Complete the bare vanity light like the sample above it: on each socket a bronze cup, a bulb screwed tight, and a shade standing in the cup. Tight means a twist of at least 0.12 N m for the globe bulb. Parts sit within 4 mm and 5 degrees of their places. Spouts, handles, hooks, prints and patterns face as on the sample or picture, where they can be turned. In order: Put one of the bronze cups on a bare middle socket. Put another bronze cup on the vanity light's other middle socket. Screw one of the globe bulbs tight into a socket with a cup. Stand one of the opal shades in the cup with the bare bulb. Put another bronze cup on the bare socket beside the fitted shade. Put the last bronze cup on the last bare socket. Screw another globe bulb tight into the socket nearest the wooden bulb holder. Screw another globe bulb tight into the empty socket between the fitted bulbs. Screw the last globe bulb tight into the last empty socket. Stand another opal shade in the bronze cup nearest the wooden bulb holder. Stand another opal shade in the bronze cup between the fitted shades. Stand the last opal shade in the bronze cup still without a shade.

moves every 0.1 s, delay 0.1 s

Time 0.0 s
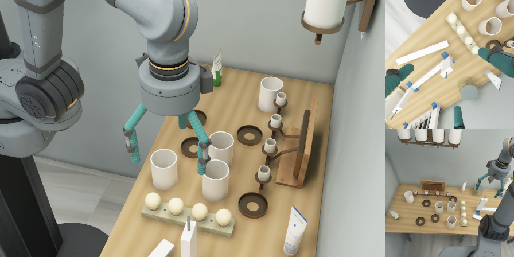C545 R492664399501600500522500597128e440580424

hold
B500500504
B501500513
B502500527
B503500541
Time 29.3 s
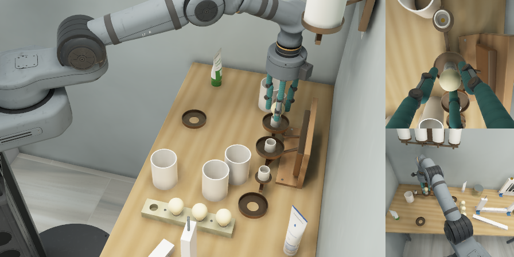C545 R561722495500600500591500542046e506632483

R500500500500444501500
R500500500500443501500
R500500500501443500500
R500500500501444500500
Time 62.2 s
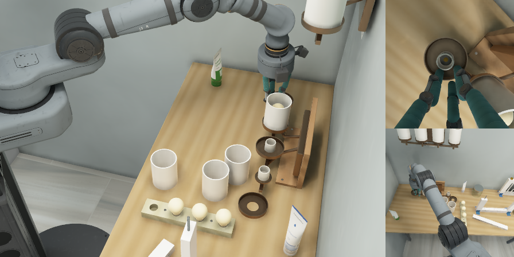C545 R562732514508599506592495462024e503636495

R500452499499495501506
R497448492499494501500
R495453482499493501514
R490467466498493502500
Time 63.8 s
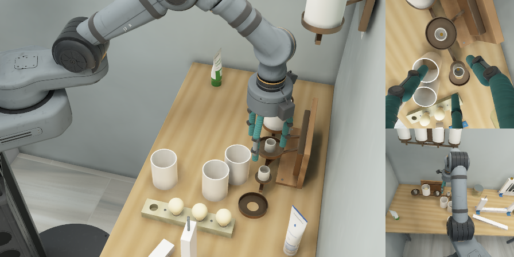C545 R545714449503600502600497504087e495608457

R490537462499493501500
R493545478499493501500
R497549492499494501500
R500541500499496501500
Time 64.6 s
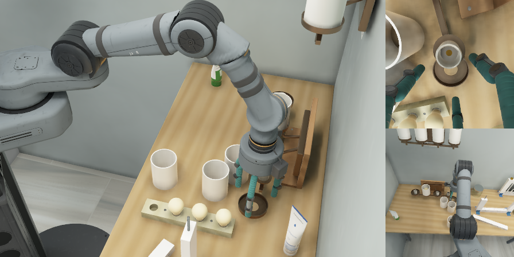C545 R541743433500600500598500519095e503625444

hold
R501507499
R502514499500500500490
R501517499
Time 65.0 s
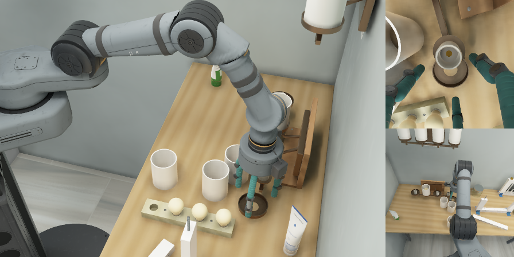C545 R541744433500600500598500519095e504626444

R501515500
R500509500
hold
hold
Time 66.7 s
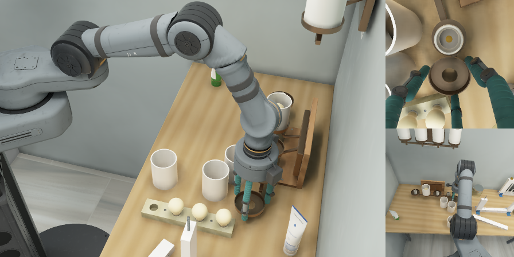C545 R538742430501600500599499515077e502623442

R511452515500512500500
R512453517500513498500
R512454518499513497500
R513457519499513496500
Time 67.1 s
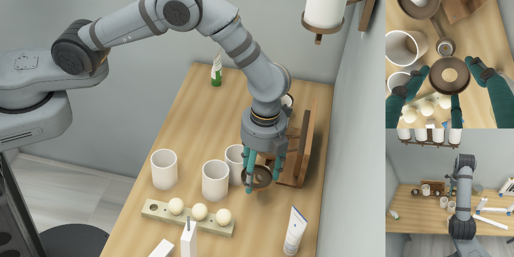C545 R542721436502600500600498498077e496611448

R514472520500513497500
R513493519501512499500
R508519512501511502500
R503537504501510504500
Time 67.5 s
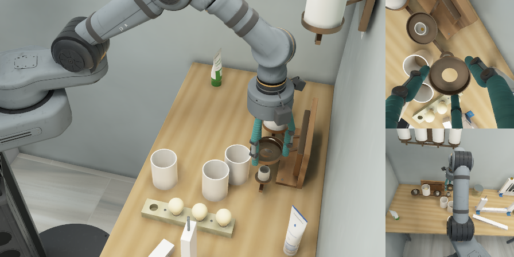C545 R547709444506600499598494479077e493606456

R500536500501507503500
R500525500501505502500
R499512500
hold
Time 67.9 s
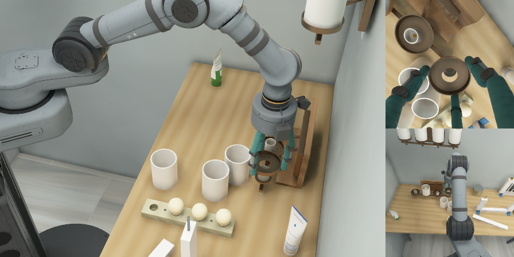C545 R548723445500600500595500468077e500616455

hold
hold
R500505500
R501510499
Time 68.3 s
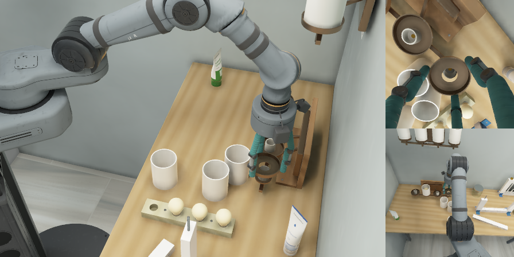C545 R547724445500600500594500467077e500616455

R501515499
R500518500
R500518500
R500514500
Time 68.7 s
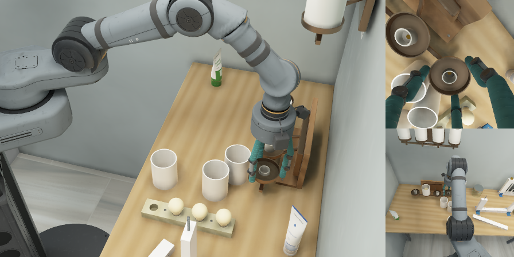C545 R548730445500600500594500467077e502620454

R500508500
R500502500
hold
hold
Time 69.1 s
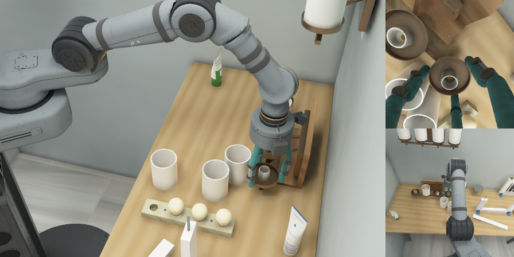C545 R548734445500600500595500467077e503623454

R500500500500500500513
hold
hold
hold
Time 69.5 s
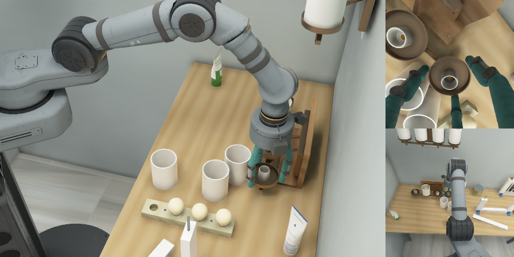C545 R548734445500600500595500467084e503623454

hold
hold
R500495500500498500500
R500486500500495500500
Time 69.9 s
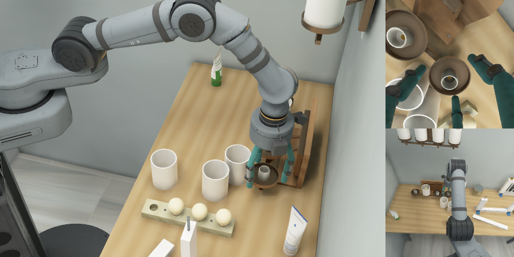C545 R548734445500600500595500468091e503622454

R497476497500484500495
R492469492500467501500
R485471484500454501487
R479483478500448501500
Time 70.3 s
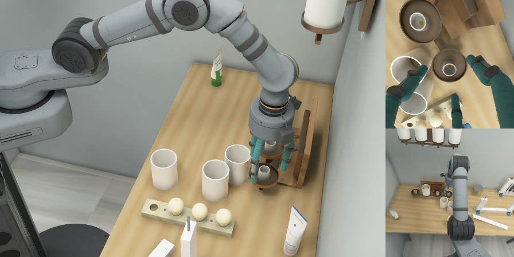C545 R546723443500600500600500502084e500616453

R476495475501447500486
R475503474501447501500
R475507474501447501486
R475509475501447501500
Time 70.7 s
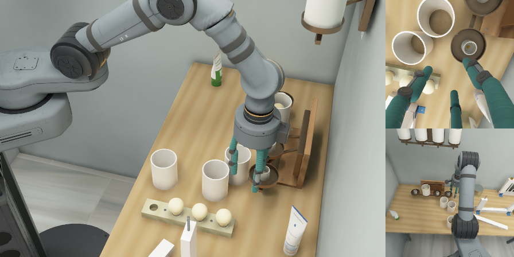C545 R535721432500600500570500572067e494608446

R475510475500447500488
R475511474500449500500
R476510476500456500500
R480507480501467501500
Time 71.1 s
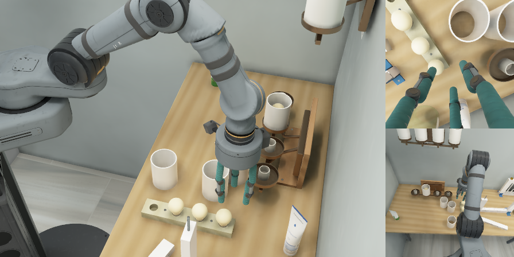C545 R524726419501600500494500600052e490605433

R487503487500480501500
R494501494500491500500
hold
hold
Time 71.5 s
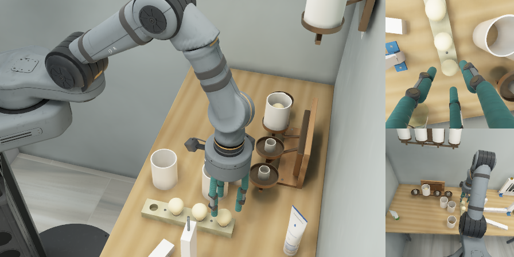C545 R520727416501600500475500597052e489605430

hold
R501509500
R502518500
R501525500
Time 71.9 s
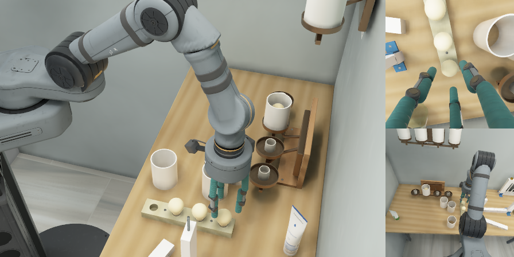C545 R520729416500600500476500597052e490606429

R501528500500500500493
R500524500
R500516500500500500482
R500508500
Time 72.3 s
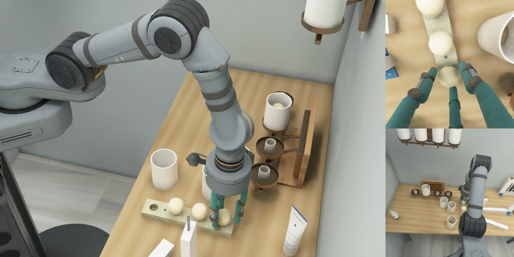C545 R521740416500600500476500597041e495615427

hold
hold
R499500500
R500491500
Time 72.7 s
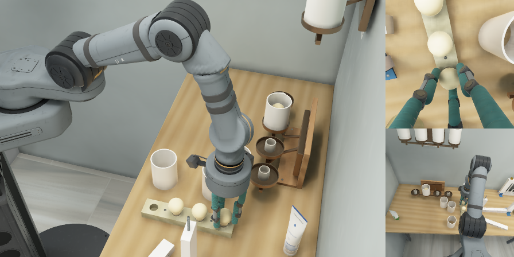C545 R521741416500600500476500597037e495615427

R500479500500498500500
R503465503500483500500
R507458507500466500500
R514462514500453500500
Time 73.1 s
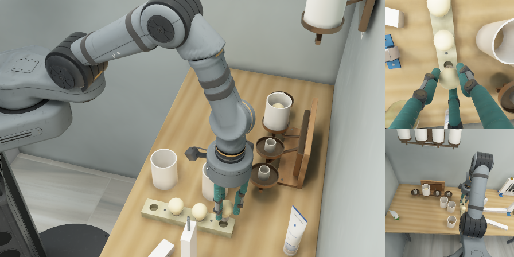C545 R522730417501600500460500591037e492609429

R520470521500447501500
R524478525500445501500
R525483526500445500500
R525487526501445500500
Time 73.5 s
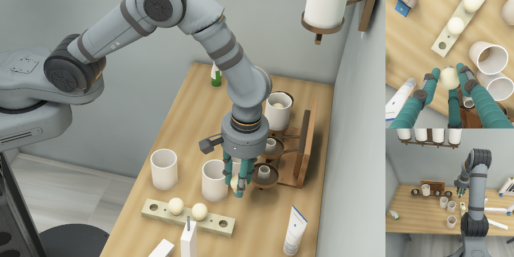C545 R530718426500600500407500537037e489603436

R527490527501445500500
R529495529501445500500
R529499529501448500500
R524503525501459499500
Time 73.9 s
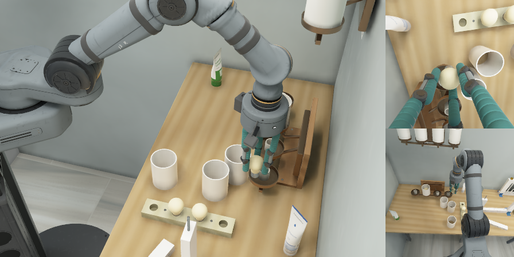C545 R541714438499600500409499458037e493606442

R517506518500471499500
R509505509500485499500
hold
R501500500
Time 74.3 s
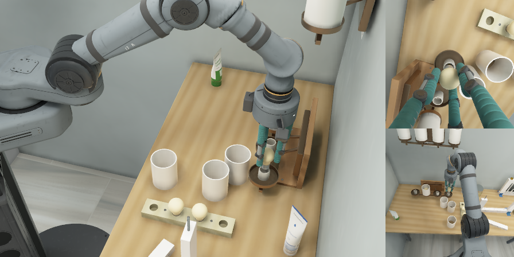C545 R548716445500600500430499429037e498611447

hold
R500500500
R500503501
R499507501
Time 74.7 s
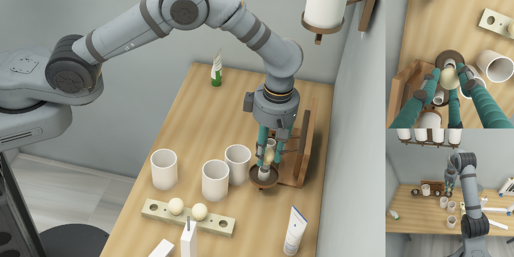C545 R548716445500600500430500429037e498611447

R499509500
R500509500
R501508500
R500507500
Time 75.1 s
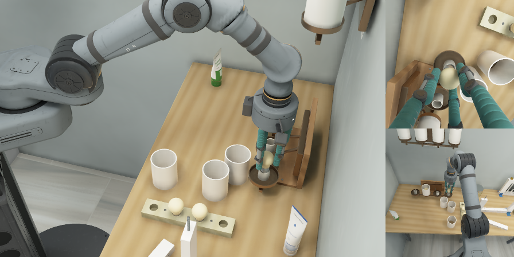C545 R548720445500600500430500429037e499613447

R500505500
hold
hold
R500502500500523500500
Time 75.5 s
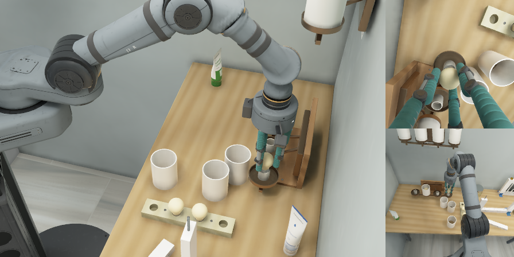C545 R548721445500600500430500429037e499614447

R500502500500546500500
R500502500500556500500
R500502500500557500500
R500502500499557500500
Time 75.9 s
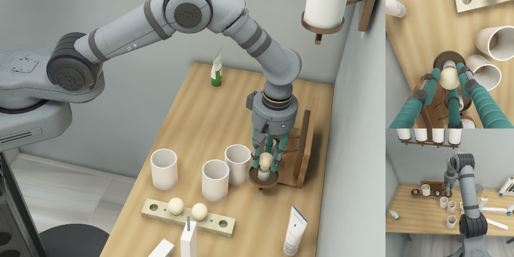C545 R548721445500600500401500484037e500613448

R500502500499557500500
R500502500499557500500
R500502500499557500500
R500502500499557500500
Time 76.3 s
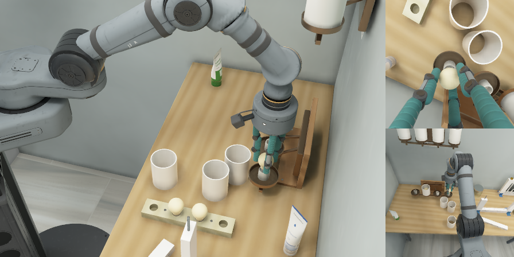C545 R548721445500600500422500563037e500613449

R500502500499558500500
R500501500499558500500
R500501500499557500500
R500501500499557500500
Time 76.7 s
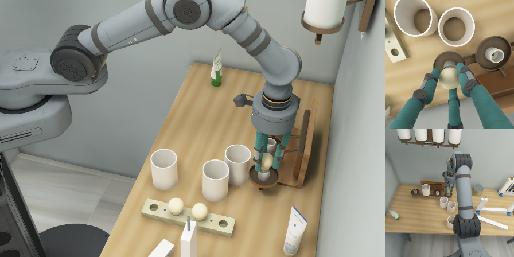C545 R548721445500600500496500600037e500613451

R500501500499557500500
R500501500499556500500
R500501500499556500500
R500501500499557500500
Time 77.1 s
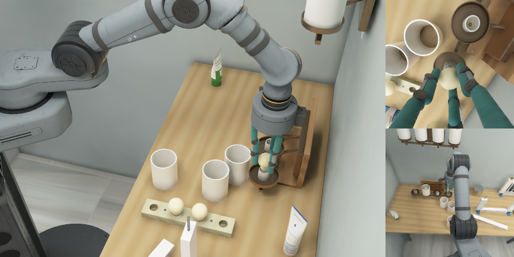C545 R548721445500600501571499570037e500614453

R500501500499556500500
R500501500499556501500
R500501500499556501500
R500501500499557501500e501502502
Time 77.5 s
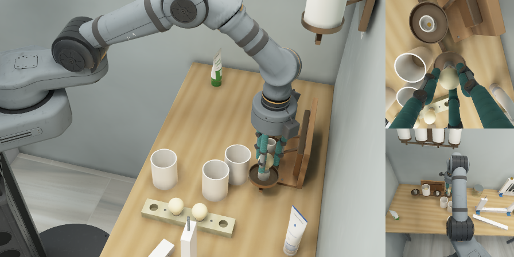C545 R548721445501600501600499494037e499615455

R500501500499557501500
R500501500500557501500
R500501500500556501500
R500501500500556501500
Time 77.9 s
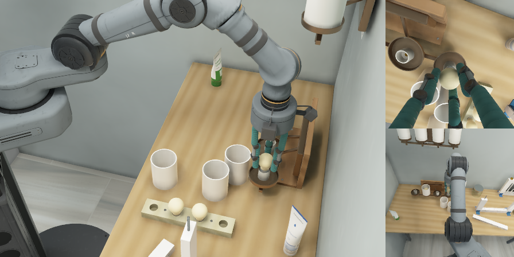C545 R548721445501600500562499422037e499616456

R500501500500557501500
R500501500500557501500
R500501500500552501500
R500501500500533501500
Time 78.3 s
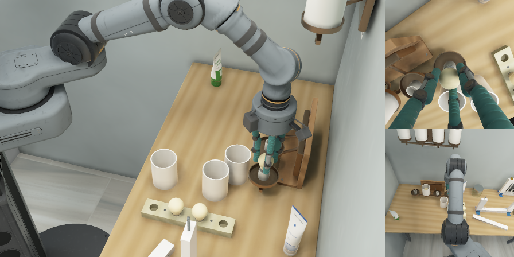C545 R548721445501600500484500401037e498618458

R500501500500513501500
hold
hold
R500500500501499501510
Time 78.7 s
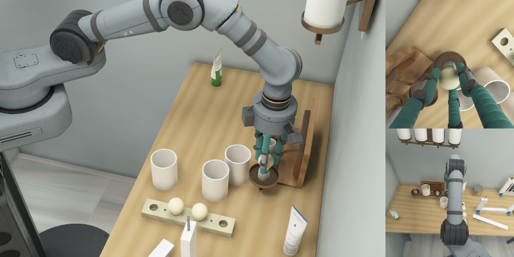C545 R548722445500600500465500406037e498619458

R500500500501499500509
R500500500500500500500
hold
R500500501500496500500
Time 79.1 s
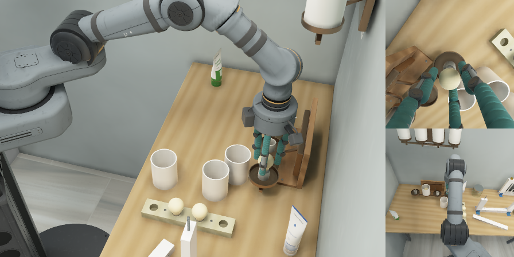C545 R548722445500600500465500406047e498619458

R500501500500477500500
R500500500500456500500
R500500500501446500500
R500500500501443501500
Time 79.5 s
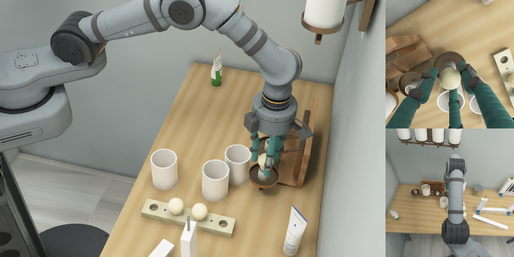C545 R548722445500600500508500400047e498618458

R500500499500443500500
R500500500500444500500
R500500500501444500500
R500500500501443500500
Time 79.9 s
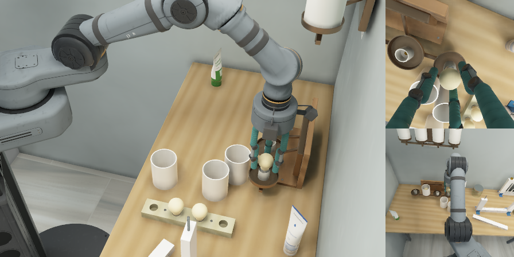C545 R548722445500600500579500439047e499616456

R500500499501444500500
R500499500500444500500
R500500500500443500500
R500500500501443500500
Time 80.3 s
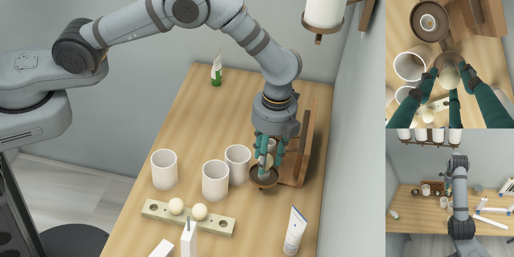C545 R548722445500600499598500518047e500615454

R500500500501444500500
R500500500501444500500
R500500500501444500500
R500500500500443500500
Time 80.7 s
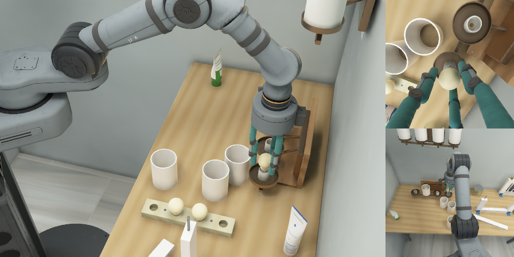C545 R548722445500600500552500585047e500614452

R500500500500443500500
R500500500501444501500
R500500500501444501500
R500500499501444500500
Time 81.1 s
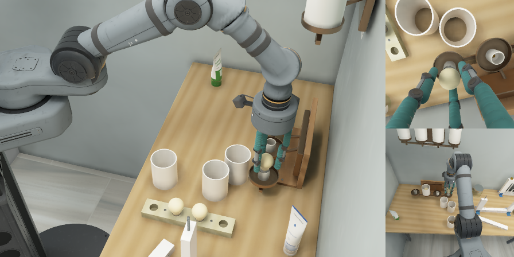C545 R548722445500600500472500596047e500613451

R500500500500444500500
R500500500500443500500
R500500500501443500500
R500500500501444500500
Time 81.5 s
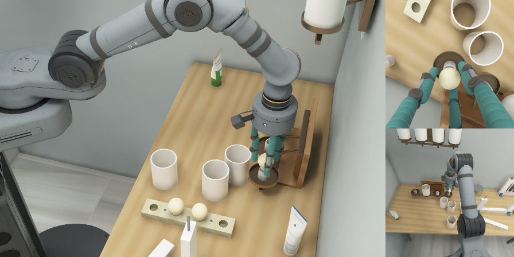C545 R548722445500600500410500543047e500613449

R500500500501444500500
R500500500500444500500
R500500500500443500500
R500500500500447500500
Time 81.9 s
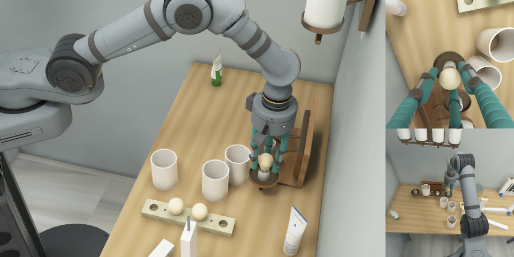C545 R548722445500600500407500462047e500614447

R500500500500467500500
R500500500500488500500
hold
R500500500500500500488
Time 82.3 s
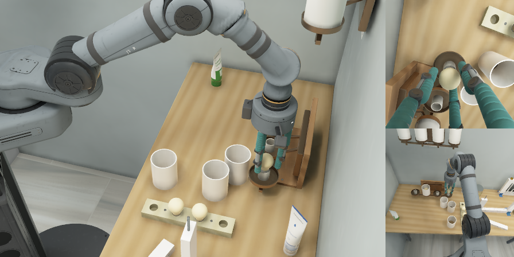C545 R548722445500600500430500428047e499614446

hold
hold
hold
R500500500500504500500
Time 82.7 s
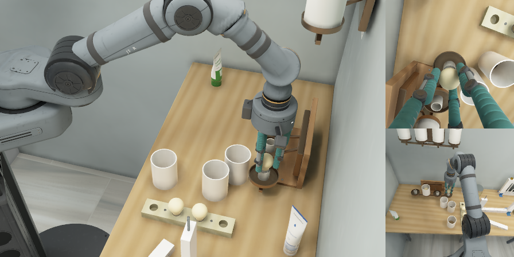C545 R548722445500600500430500428038e499614446

R500500500500524500500
R500500500500545500500
R500500500500555500500
R500500500500556500500
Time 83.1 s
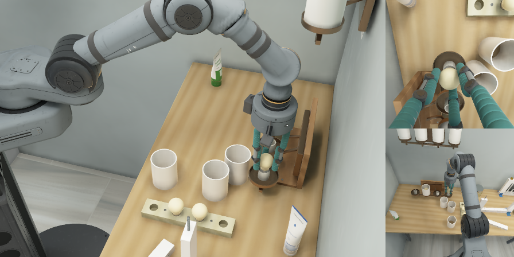C545 R547722445500600500406500465038e500614447

R500500500500556500500
R500500500500556500500
R500500500499557500500
R500500500499557500500
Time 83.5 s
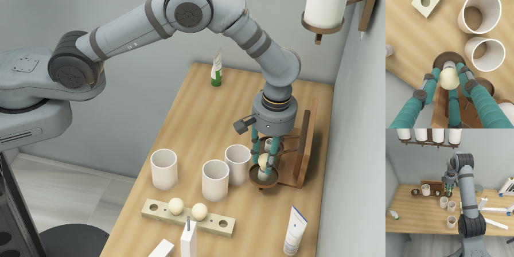C545 R547722445500600500411500546038e500613448

R500500500499556500500
R500500500499556500500
R500500500499557500500
R500500500499557500500
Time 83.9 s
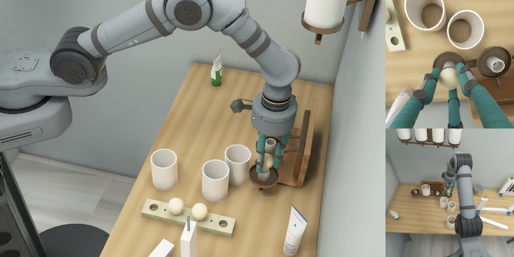C545 R548722445500600500475500597038e500613450

R500500500499556501500
R500500500500556501500
R500500500500557500500
R500500500500557500500
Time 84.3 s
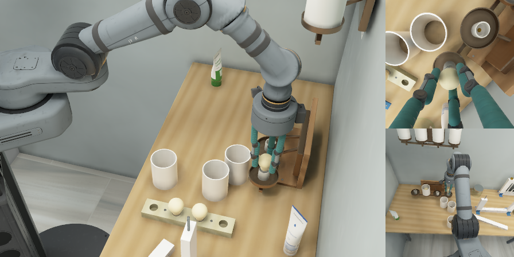C545 R548722445500600500555500584037e500614452

R500500500500557500500
R500500500500556500500
R500500500500556500500
R500500500499556501500
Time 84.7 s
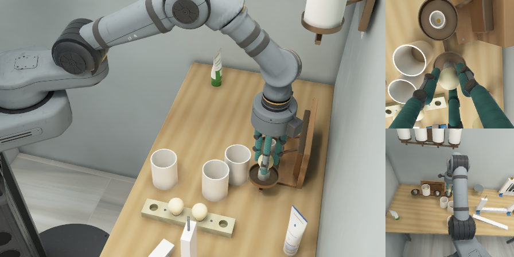C545 R548722445500600500599500515037e500615454

R500500500499557501500
R500500500499557500500
R500500500499556500500
R500500500499556500500
